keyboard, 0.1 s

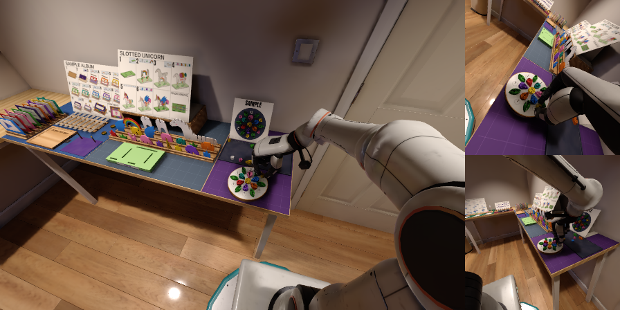R 124 547 435, 0 100 0, -90 0 43, 1, tips 21 50 177, 23 83 179, 9 62 98, -14 58 87, -30 57 78. Camera 611, 0 71 70, 100 0 0

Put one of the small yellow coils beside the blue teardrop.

> f1 x1
